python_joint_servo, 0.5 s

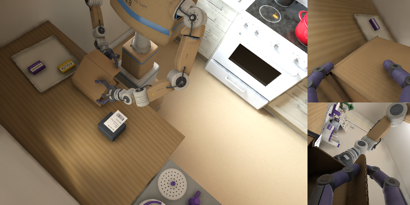R joints 8 18 -65 75 4 41 -10, 294 48 191, 39 89 24, -50 -1 87, 0, tips 0 -5 144, 0 9 146. L joints 38 25 -51 68 -48 4 163, 449 62 133, 22 -80 -55, -52 -57 63, 92, tips 0 54 146, 0 -55 146. Torso joints 709. Base. Camera 828 541 1286, -42 -16 -89, -63 76 16
right.servo_j([0.133, 0.319, -1.136, 1.318, 0.064, 0.723, -0.177])
right.gripper.move(0.000)
right.move_thumb(0.000, -0.005, 0.144)
right.move_index(0.000, 0.009, 0.146)
left.servo_j([0.661, 0.432, -0.885, 1.179, -0.842, 0.078, 2.853])
left.gripper.move(0.092)
left.move_thumb(0.000, 0.054, 0.146)
left.move_index(0.000, -0.055, 0.146)
torso.move(0.709)
base.move(0.000, 0.000, 0.000)

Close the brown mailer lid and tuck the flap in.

right.servo_j([0.102, 0.302, -1.060, 1.328, 0.000, 0.582, 0.013])
right.gripper.move(0.009)
right.move_thumb(0.000, -0.011, 0.144)
right.move_index(0.000, 0.016, 0.146)
left.servo_j([0.656, 0.436, -0.890, 1.194, -0.835, 0.067, 2.840])
left.gripper.move(0.088)
left.move_index(0.000, -0.051, 0.147)
